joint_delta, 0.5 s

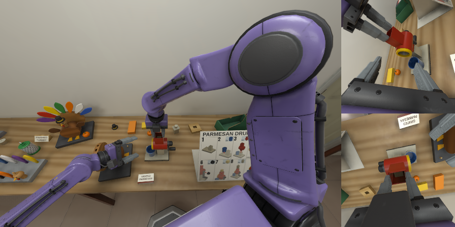R joints 153 -2 23 109 2 -53 -114, 455 -102 1068, 1 0 -100, 37 93 0, 37. L joints 44 60 116 125 -83 -30 96, 447 25 1038, 29 -87 -39, -53 20 -83, 80. Torso joints 828. Base. Camera 125 -31 1547, 65 -27 -71, -38 -92 0

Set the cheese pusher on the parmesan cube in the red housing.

R501525484460513431469511 L500499500499499499501500 B500500500
